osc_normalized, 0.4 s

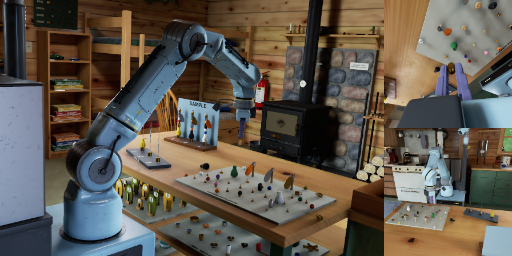R 618 -1 160, 0 -1 -100, -74 -67 1, 13. Base. Camera -427 -871 432, 67 72 -19, 74 -67 6

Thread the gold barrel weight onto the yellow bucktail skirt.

[-0.143, 0.664, 0.066, 0.008, -0.010, 0.289, 0.72, 0.000, 0.000, 0.000]
